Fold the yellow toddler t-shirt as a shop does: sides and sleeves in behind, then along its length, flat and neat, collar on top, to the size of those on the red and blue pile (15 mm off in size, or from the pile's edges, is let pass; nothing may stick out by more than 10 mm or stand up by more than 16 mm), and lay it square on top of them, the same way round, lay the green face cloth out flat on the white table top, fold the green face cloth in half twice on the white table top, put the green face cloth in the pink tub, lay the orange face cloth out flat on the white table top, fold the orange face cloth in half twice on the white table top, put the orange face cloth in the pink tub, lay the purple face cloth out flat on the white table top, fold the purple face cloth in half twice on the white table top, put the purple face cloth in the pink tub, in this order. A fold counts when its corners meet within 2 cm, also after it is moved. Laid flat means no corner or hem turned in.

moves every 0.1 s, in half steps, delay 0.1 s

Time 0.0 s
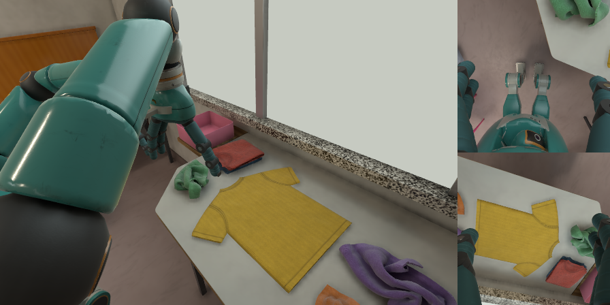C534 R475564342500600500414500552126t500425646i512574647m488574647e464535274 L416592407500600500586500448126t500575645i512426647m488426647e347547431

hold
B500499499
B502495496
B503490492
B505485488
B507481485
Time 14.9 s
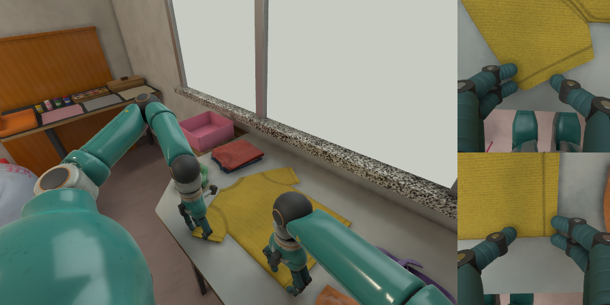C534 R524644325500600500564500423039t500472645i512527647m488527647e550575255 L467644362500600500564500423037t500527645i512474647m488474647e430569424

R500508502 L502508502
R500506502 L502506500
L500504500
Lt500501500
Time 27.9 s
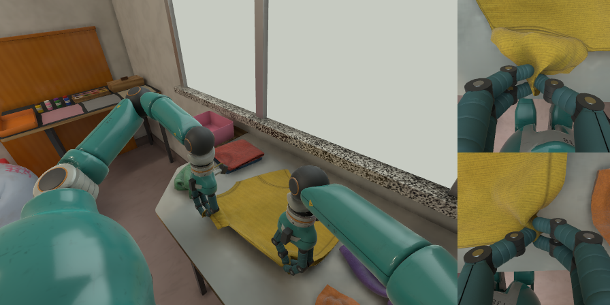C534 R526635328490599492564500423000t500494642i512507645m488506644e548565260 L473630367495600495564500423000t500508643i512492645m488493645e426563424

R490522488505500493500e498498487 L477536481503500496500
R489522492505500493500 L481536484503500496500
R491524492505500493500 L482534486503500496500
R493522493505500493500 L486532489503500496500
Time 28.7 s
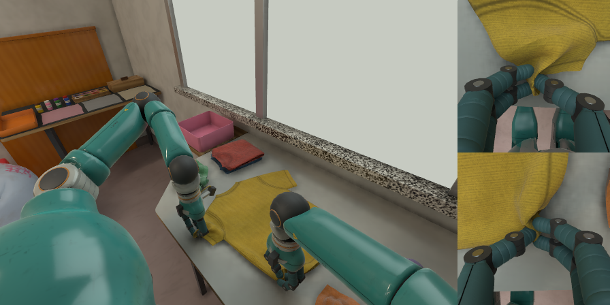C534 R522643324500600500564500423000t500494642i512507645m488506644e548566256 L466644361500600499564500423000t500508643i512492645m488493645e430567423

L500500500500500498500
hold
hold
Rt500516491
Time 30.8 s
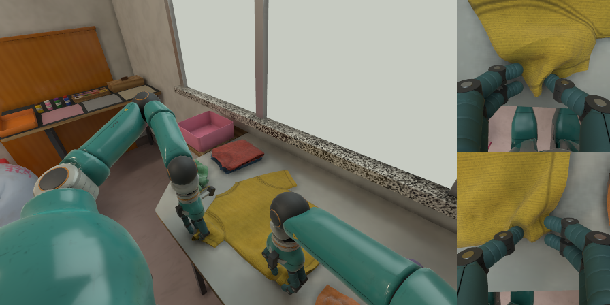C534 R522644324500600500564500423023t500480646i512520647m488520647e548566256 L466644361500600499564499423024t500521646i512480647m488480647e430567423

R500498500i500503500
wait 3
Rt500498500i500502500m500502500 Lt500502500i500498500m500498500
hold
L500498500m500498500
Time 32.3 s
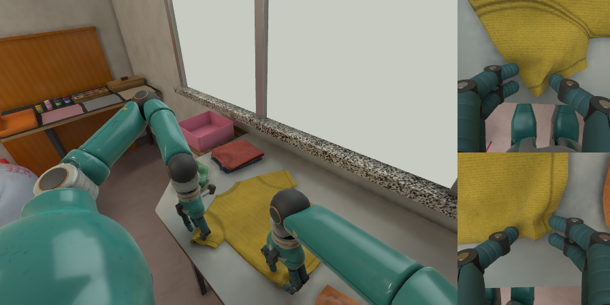C534 R522641324500600500564500423034t500474646i512525647m488525647e548566256 L467641360500600499564499423034t500526646i512475647m488475647e430566423

R500492500
hold
hold
R500500500500512500500 L501500496500484500500
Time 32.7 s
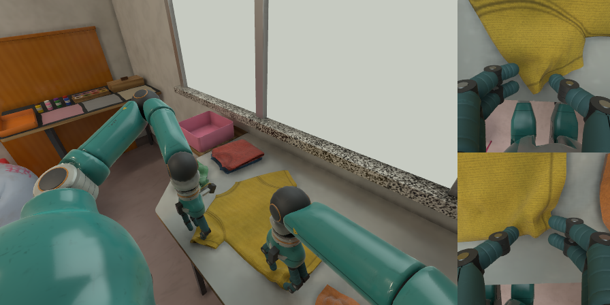C534 R522640324500600500564500423034t500474646i512525647m488525647e548565256 L467640360500600500564499423034t500526646i512475647m488475647e430565423

R498498502500524500500 L503498495500468500500
R496498501500528500500 L504498493500464500500
R496498501500528500500 L504498493500464500500
R496498501500528500500e497492505 L501498494500462500500
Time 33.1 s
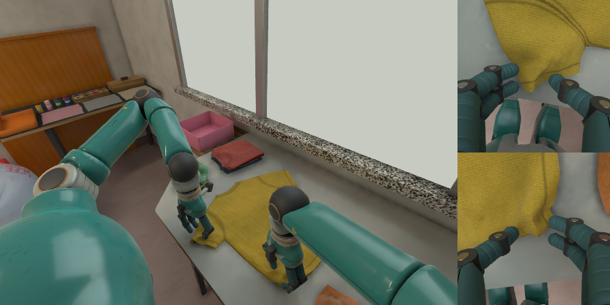C534 R522640324500600500550500414034t500474646i512525647m488525647e548565256 L468640358500600500579499439034t500526646i512475647m488475647e432565422

R495498503500528500500 L501498494500462500500
R493500503500528500500 L501500494500462502500e508488489
R496500501500526500500 L503500495500462502500
R496500499500526500500 L503500496500464500500
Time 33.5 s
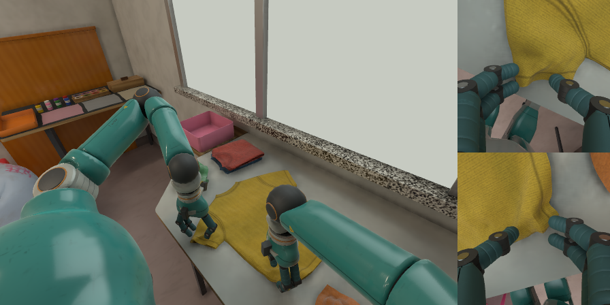C534 R521639325500600500531500405034t500474646i512525647m488525647e548564257 L468639357500600500593500464034t500526646i512475647m488475647e433563421

R496500501498528500500 L503500495500464500500
R495498503498528500500 L501498494500464500500
R498498502500528500500 L501498494500462500500
R496500501500528500500 L501500496500462500500
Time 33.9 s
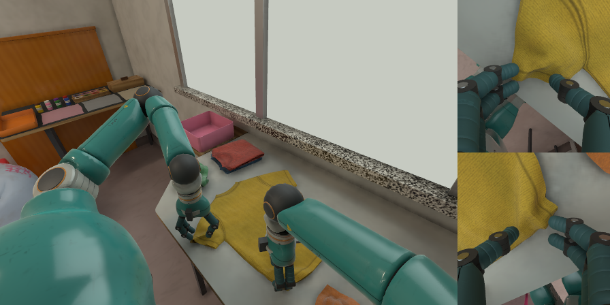C534 R520639325500600500510500401034t500474646i512525647m488525647e548563258 L469639356500600500600500491034t500526646i512475647m488475647e434562419

R496500501500528502500 L503500496500464500500
R496500501500526502500 L503500496500464500500
R496500501500526500500e497492504 L503500495500462500500e506488491
R496500501500528500500 L503500495500462500500
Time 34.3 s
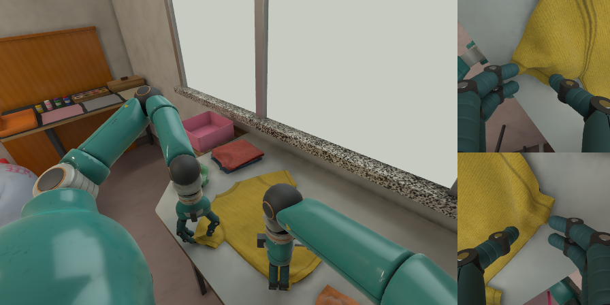C534 R519639326500600500490500401034t500474646i512525647m488525647e548563258 L469639355500600499598500520034t500526646i512475647m488475647e435561419

R496500501500528500500 L501500496500462500500
R496502501500528500500 L501500496500464500500
R496502501500528500500 L503500496500464500500
R496500501500526500500 L503502496500462500500
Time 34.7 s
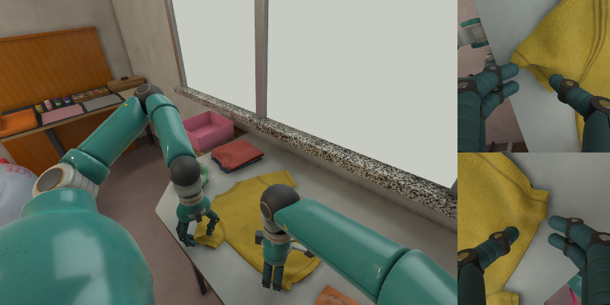C534 R518639326500600500469500405034t500474646i512525647m488525647e547562259 L469639354500600500589500546034t500526646i512475647m488475647e436560417

R496502501500526500500 L503502496500462500500
R495502503500528500500 L503502496500464500500
R496504501498528500500 L503504495500464500500e506490491
R496504501498528500500e499492506 L503504495500462500500
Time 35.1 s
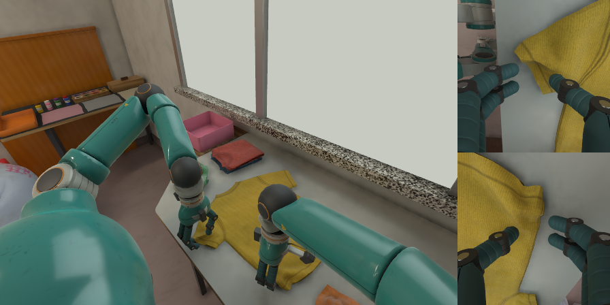C534 R517640326500600500450500414034t500474646i512525647m488525647e547562260 L470640353500600500572500569034t500526646i512475647m488475647e437559416

R496504501500528500500 L501504496500462500500
R496506501500526500500 L500506498500464500500
R496508499500526502500 L500506498500464500500
R498506500500524502500 L502506498500466500500
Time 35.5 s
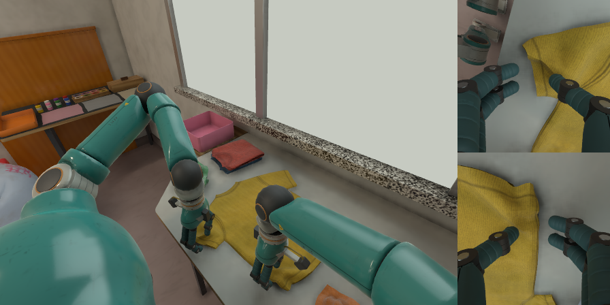C534 R516641326500600500433500426034t500474646i512525647m488525647e547561261 L470641353500600500550500587034t500526646i512475647m488475647e438558415

R498508500500520500500 L502506498500470500500
R500510500500512500500 L500510500500482500500
R500514500 L500514500500494500500
R500516500 L500518500
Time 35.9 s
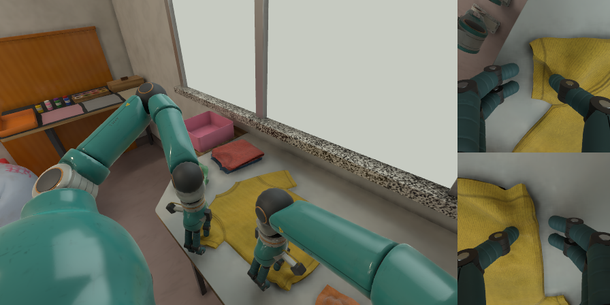C534 R516643326500600500424500435034t500474646i512525647m488525647e547562262 L471643352500600500533500594034t500526646i512475647m488475647e439558415

R500516500 L500518500
R500510500
L498504500
Rt500499500
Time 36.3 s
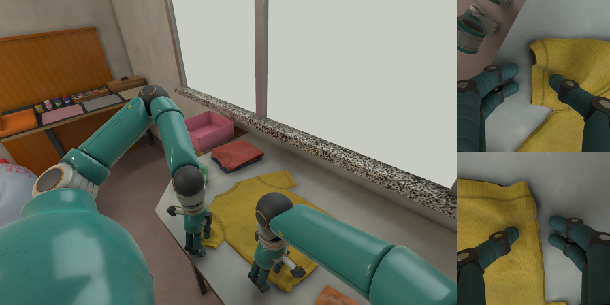C534 R516645326500600500424500435033t500474646i512525647m488525647e548563262 L471645352500600500533500594034t500526646i512475647m488475647e440560415

hold
Rt500501500i500499500m500499500 L500504500t500499500i500501500m500501500
R502502502t500506499i500495499m500495499 L500504502t500495499i500505499m500504499
R504504503t500504500m500496500 L501504504t500496500i500504500m500504500
R504504503t500505499m500496499 L501504504t500495499i500504499m500504499
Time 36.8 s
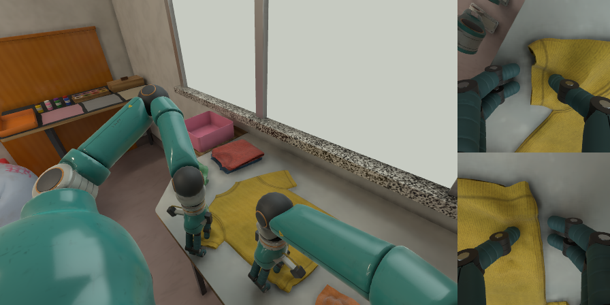C534 R516645327500600500424500435029t500477645i512523647m488522647e548563262 L471645353500600500533500594030t500525645i512477647m488477647e440560414

R504502503t500511497i500491498m500491498 L501504504t500489497i500508498m500509498
R504502503t500501500i500499500m500498500 L501504504t500499500i500501500m500501500
R504502503t500507498i500495498m500494498 L501502504t500494499i500505499m500505499
R504500503t500513495i500489496m500489496 L501502504t500488496i500511497m500510497
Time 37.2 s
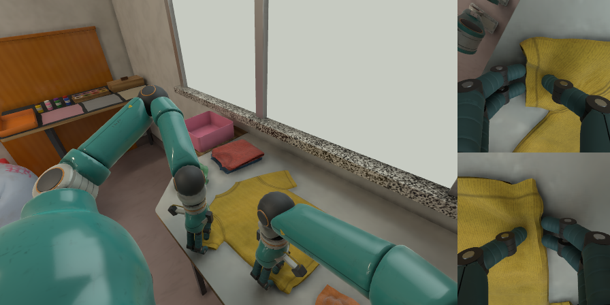C534 R517646327500600500424500435017t500483644i512517646m488517646e548564263 L471645354500600500533500594018t500518644i512482646m488482646e440560415

R504500503t500520491i500483494m500483494 L503502507t500480491i500518493m500517493
R503500505t500517492 Lt500482492i500516494m500516494
R503500505t500511495i500490497m500489497 L501500504t500488495i500512496m500511496
R505500503t500511495i500490497 L501500506t500492497m500507498
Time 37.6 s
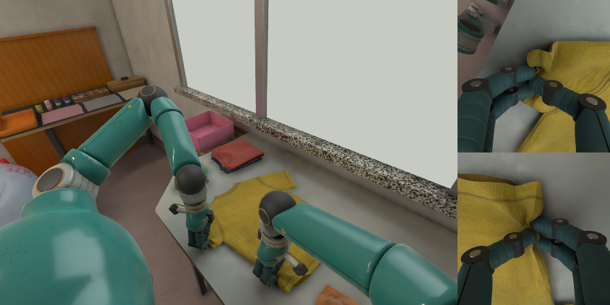C534 R517646328500600500424500435000t500495640i512507642m488507643e548564263 L472646355500600500533500594000t500503638i512494642m488496641e439560416

R505500503m500490496 L501500506t500492497i500510497m500507499
R504500503t500513494i500489496m500489495 L501502504t500491496i500511496m500507498
R504500503 L503502505t500490496m500508498
R504500503i500489495m500488495 L503500507t500490495i500512495m500508497
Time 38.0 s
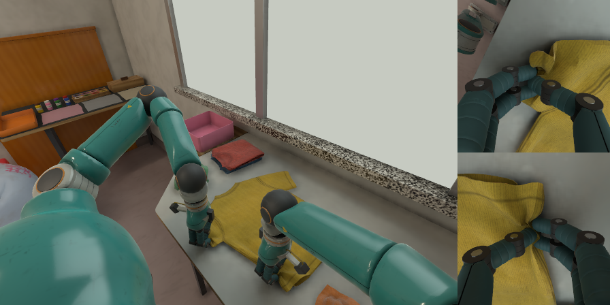C534 R518646328500600500424500435000t500495641i512507644m488506644e548564263 L472646356500600500533500594000t500502639i512495644m488498642e438561416

R504500503t500513493i500488495 Lt500489495
R502500502 L502502502i500514494m500509496
Rt500514493 Lt500489494
Rm500487494 Lt500488493m500510495
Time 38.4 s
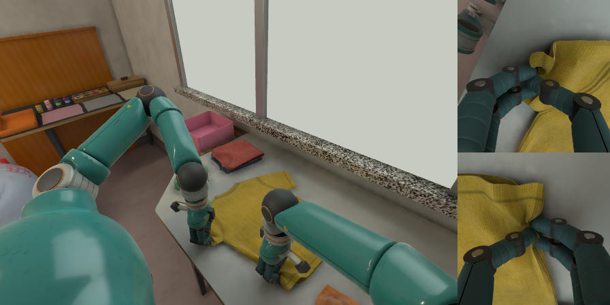C534 R519646329500600500424500435000t500495641i512507644m488506644e548564263 L472645356500600500533500594000t500501640i512495645m488499643e438561417

Ri500487494 Li500514493
Rt500514492
Rm500486494
L500500500
R502496500t500515492 L500494502
R502490500 L500488502500502500500m500510495
R500488500 L502482500500506500500i500514493
R500486500i500486494e496486499 L504478501500506500500m500510495e493484496
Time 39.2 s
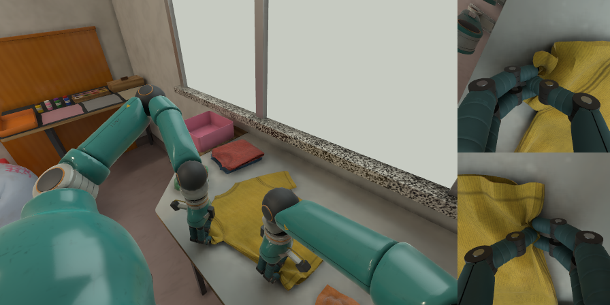C534 R519645329500600500424500434000t500495642i512507644m488506645e548564263 L472644357500600500534500594000t500500640i512497644m488499643e437560417

R500486500m500486493 L504476503500508500500e490482498
R500486500498500502500 L505476505498510502500t500488494
R502486500497500504500t500516491 L507476505497510504500
R504486503497500505500 L509478508497512504500
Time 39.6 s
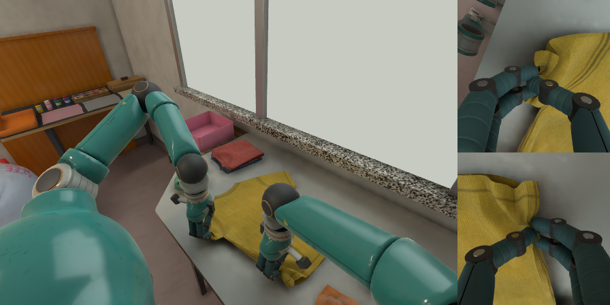C534 R519642329499600499424499435000t500495642i512506645m488506645e547562263 L473639357500600499540501592000t500500640i512497644m488499643e435557417

R503488505495500507500i500486493 L513480509497512504500t500488493i500514493m500511495
R503490505495500505500 L513482509497510504500
R505494503495500505500m500485493 L511484508498510502500t500488493i500515493
R504494503 L511488506498508502500m500512494
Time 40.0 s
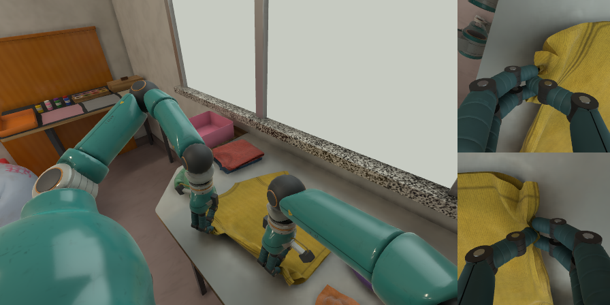C534 R520639330495600496424494435000t500495642i512506645m488506645e547561264 L475635359497600497547504588000t500500640i512497645m488499644e434557417

L507494504t500487493i500515492
hold
L500500500i500515492
Lt500486492m500512494
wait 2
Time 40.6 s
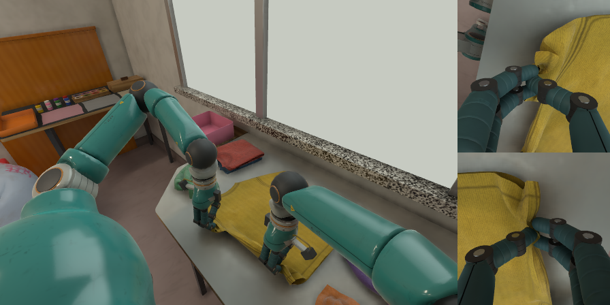C534 R520638330494600495425492435000t500495642i512506645m488506645e547561264 L477633360496600496550505586000t500500641i512497646m488499644e433557418

R504498503497500504500 L504492503500504500500i500516491m500513493
R505494503497500505500 L509486508498506502500
R505492505495500505500 L512484511497506504500
R505492505495500507500 L512482511497508504500
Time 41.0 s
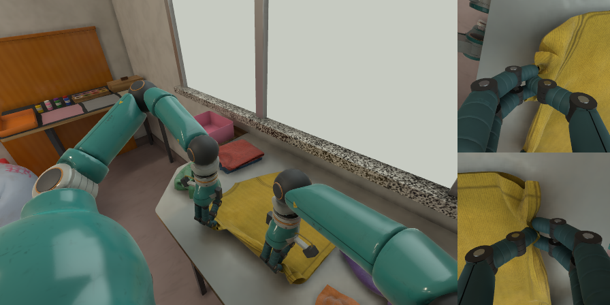C534 R521637330491599493425489435000t500495642i512506645m488506645e547561265 L478631361495600495552507585000t500499641i512497646m488499644e433557418

R507492505495500507500 L516480511497510504500
R507490505495500507500 L518480512495510503500
R507492505494500509500 L520482514495510503500
R509492508492500509500 L519484516495512503500
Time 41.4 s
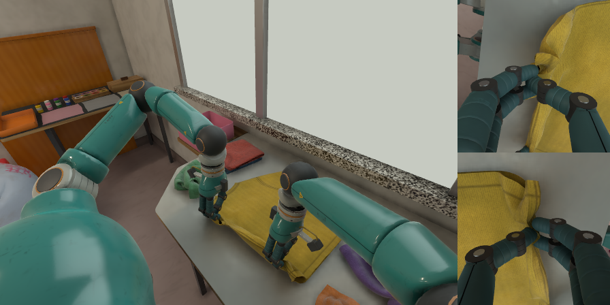C534 R522635332486598488426482436000t500495642i512506645m488505645e547562267 L481627364492599493558511581000t500499641i512497646m488500644e433557418

R511494508492500509500 L521486516495512503500
R511496508492500509500 L523490519495512503500
R511498508492500511500 L527492520493514505500
R510498510492500511500 L528494522493514507500e513508496
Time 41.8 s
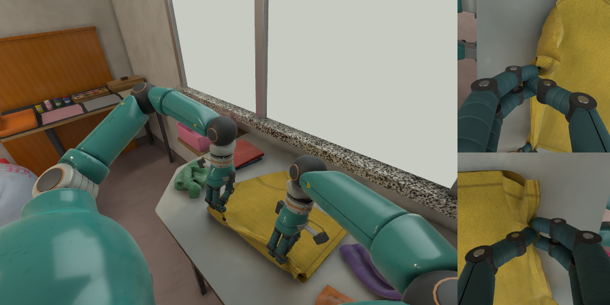C534 R524634333479596482427472437000t500495642i512506645m488505645e547563270 L486624368489599490565515574000t500499641i512497646m488500644e434559418

R512498511492500511500 L530494524493514507500e516506493
R514498511492500511500 L532496523493514505500
R512498511492500511500 L532498523491514504500
R512498511492500509500 L532498525491514504500
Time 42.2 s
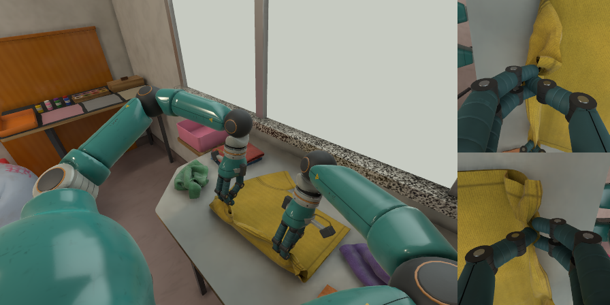C534 R526634335471593476430462440000t500495642i512506645m488505645e548565275 L493623373483597485572523566000t500499641i512497646m488500644e437561417

R513500509492500509500 L528500522491514504500
R513502509492498511500 L527502520491514504500
R511504508492500511500 L525506519491514504500
R511506508492500509500 L525508519491514504500
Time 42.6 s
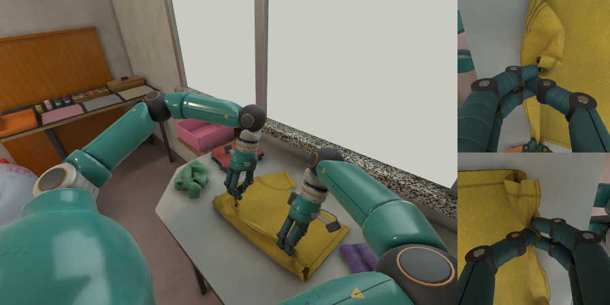C534 R529634337464588470433453442000t500495642i512506645m488505645e547567280 L499623377477595480577530556000t500499641i512497646m488500644e442565416

R509506508494500509500 L523512519491514504500
R509506508494500509500 L521516516491512504500
R509508508492500509500 L520518514491512504500
R509508508493500507500 L520518514491512502500
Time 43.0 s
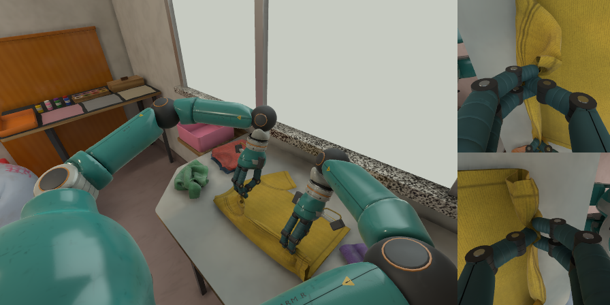C534 R531635339458584466437446445000t500495642i512506645m488505645e547571285 L503626381472593476581537545000t500499641i512497645m488500644e447570413

R507508505495500507500i500486493 L518520514493510503500
R507506504495500507500 L514520511493508503500t500487492i500512494m500513493
R505506503495500505500 L513516509493508503500
R503506505497500504500 L511514508495506503500
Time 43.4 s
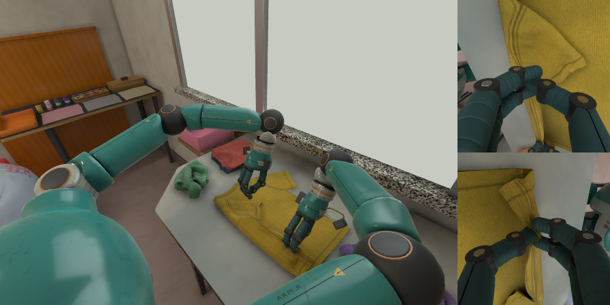C534 R532636340454580462440440448000t500495642i512506645m488505645e546574289 L507630384468591472583541537000t500499641i512501644m488500644e451574411

R504504503 L505510505498504502500
Li500512493
R500500500
Lt500491495i500508496m500509496
Lt500498499i500503499m500504499
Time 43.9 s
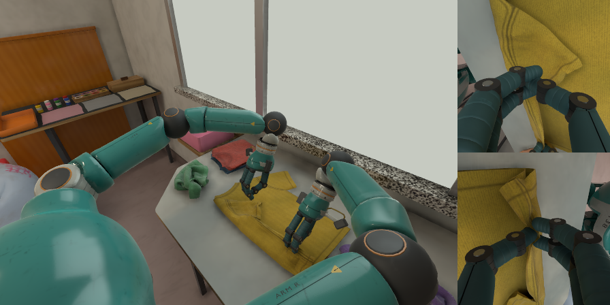C534 R533637340453579461440439448000t500495642i512506645m488505645e546575291 L507631385466590472584542534000t500499641i512501644m488499644e454577409

R500500500500500502500 Lt500504501i500498501m500499501
R502502500 L497496504503502496500t500506502i500496502m500498501
R504504503498500502500 L492492509506502491500m500498501
R504504503 L489490514509502487500t500507502i500494501m500496501
R505504503 L489490516509504485500t500510503i500491502m500493502
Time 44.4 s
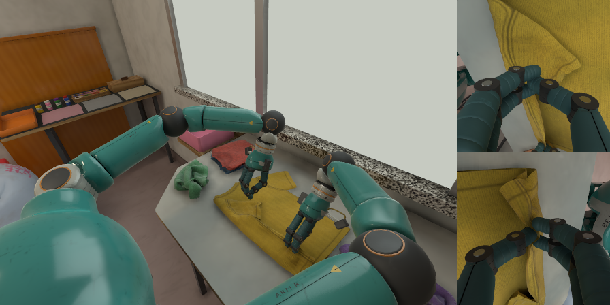C534 R533637341452578461441438449000t500495642i512506645m488505645e546576292 L507631386469591474586539534000t500501642i512500645m488498646e451575411

R507504504500500502500 L487488516511504486500t500515503i500485502m500488502
R505506505 L487486516511504484500t500513503i500487503m500490502
R505506505498500502500 L488486520512506482500t500511501i500489501m500490500
R505506503498498502500 L487486522512506482500t500506501i500494500
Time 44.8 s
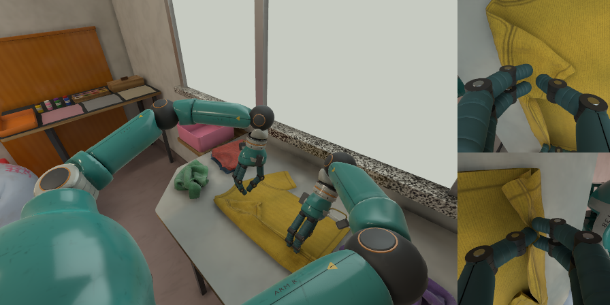C534 R534638341451578460442437449000t500495642i512506645m488505645e546577293 L504628389479596482590526534007t500513644i512489647m488489647e444571416

R505508503498500502500 L488486520513504484500t500505501i500494500m500494500
R505508503498500502500 L490486520513504484500t500505501i500494500m500495500
R506508501497500504500 L492486521511506484500i500496500e467480514
R506508501 L492486521511506484500t500504500i500496499m500496499e469482512
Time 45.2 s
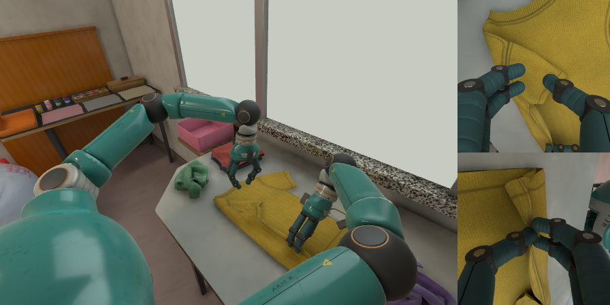C534 R535640342450576458442435450000t500495642i512506645m488505645e545579296 L502625394491599493594511532021t500520645i512481647m488482647e436567420

R504508503 L494488519513506484500m500497500e469482510
R504508503500500502500 L496488518511504486500t500502500i500497500m500497500e474488509
R504506501 L497488516508504489500i500499500
R502506500 L497492514508504491500m500499500
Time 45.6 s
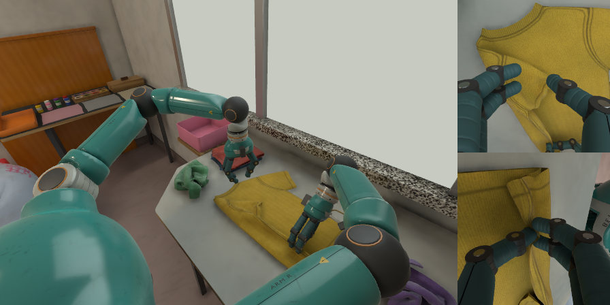C534 R536641343449575458444434451000t500495642i512506645m488505645e544581297 L501622399503600502596497529029t500524645i512478646m488478647e430563422

R502504500498500500500
hold
R500500500 L500500500
hold
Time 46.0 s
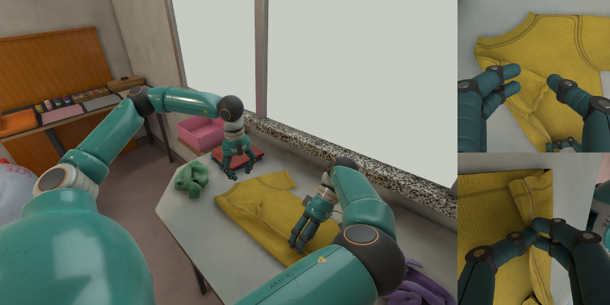C534 R537642343449574457444433451000t500495642i512506645m488505645e544582298 L501621401507600506596492527030t500524645i512477647m488477647e427563423

L500500500500498500500i500499500
L502502498498492500500
L505504495498484500500t500501500m500499500
L506506491498478502500
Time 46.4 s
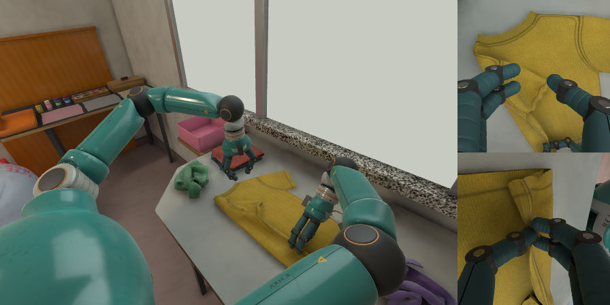C534 R536642343449574457444433451000t500495642i512506645m488505645e544582298 L501622400506600505595492531030t500524645i512477647m488477647e428563423

L508506491498476502500t500501500i500499500
L508510489498472502500t500501500m500499500
L508512489498470502500t500501500i500499500m500499500
L508514489498468502500t500501500i500499500
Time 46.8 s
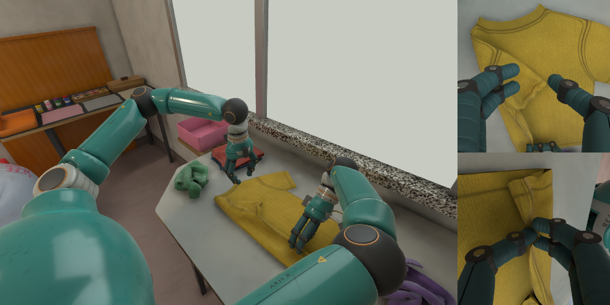C534 R536642343449574457444433451000t500495642i512506645m488505645e544582298 L503623398504600504587494549032t500525645i512476647m488476647e430563422

L509516487496466501500t500502500i500498500m500498500
L509520487496464501500i500499500
L511520488495464503500i500498500
L511522488495464503500i500499500
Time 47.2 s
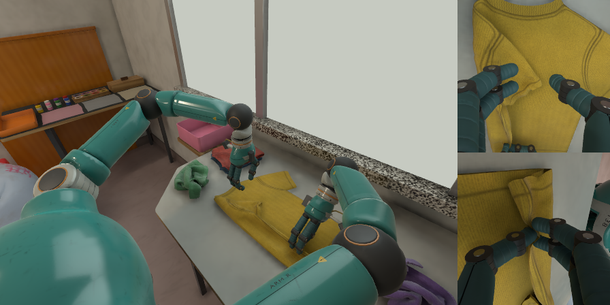C534 R536642343449574457444433451000t500495642i512506645m488505645e544582298 L504627396502600503571497570035t500527645i512474647m488474647e434564421

L509522487498464502500t500501500i500499500m500499500
L509522487498466502500
L508522489498466502500e511504494
L506524489498466500500e511502494
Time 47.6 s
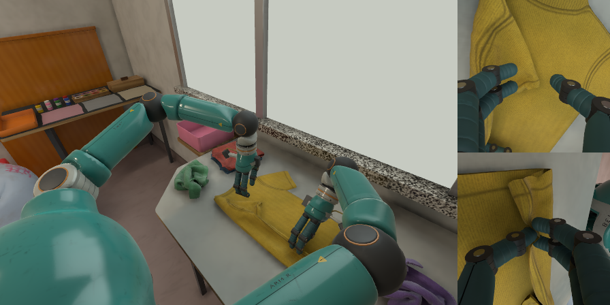C534 R536642343449574457444433451000t500495642i512506645m488505645e544582298 L507632393500600500550500587037t500528645i512474647m488473647e437566419

L506524489500470500500e511504494
L506526491500472500500e509506496
L506526491500474500500
L504522491500478500500
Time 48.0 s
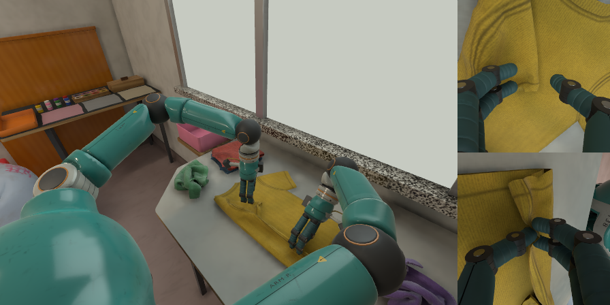C534 R536642343449574457444433451000t500495642i512506645m488505645e544582298 L508637391500600500529500596037t500528645i512473647m488473647e440567418

L504520493500482500500
L502512498500488500500
L500504500
hold
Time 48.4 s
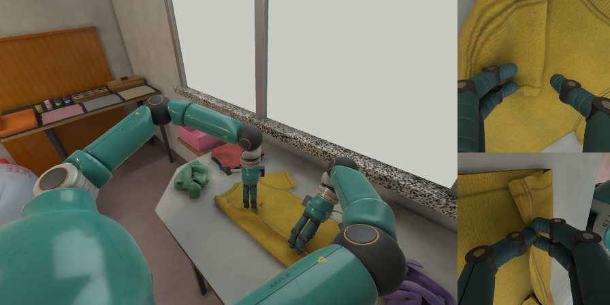C534 R536642343449574457444433451000t500495642i512506645m488505645e544582298 L509641390500600500517500598037t500528645i512473647m488473647e441569417

hold
L500504500498502500500
L500508498
L498510498496500501500
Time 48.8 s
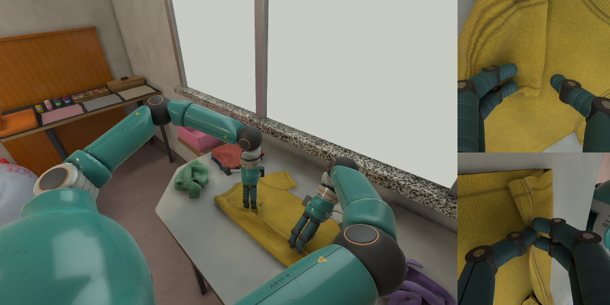C534 R536642343449574457444433451000t500495642i512506645m488505645e544582298 L508642389500600499518501598037t500528645i512473647m488473647e441569418

L498512498
L498512498498500500500
L498510498498500500500
hold
